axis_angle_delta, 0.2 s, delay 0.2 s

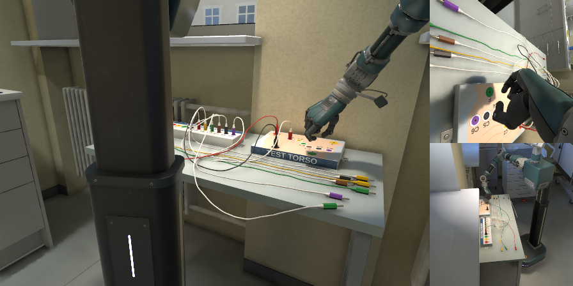R 341 -411 79, 41 0 -91, -43 89 -19, 10, tips 17 29 106, 18 65 108, 7 44 74, -10 40 66, -22 39 60. Base. Camera -494 -178 338, 94 10 -32, 11 -99 1

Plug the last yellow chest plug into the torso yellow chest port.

position: -7.6 -6.1 -2.0; rotation: -0.41 0.77 0.49 35.7; gripper: 1.1; thumb: 0.0 0.0 0.0; index: 0.0 0.0 0.0; middle: 0.0 0.0 0.0; ring: 0.0 0.0 0.0; little: 0.0 0.0 0.0
base: 0.0 0.0 0.0
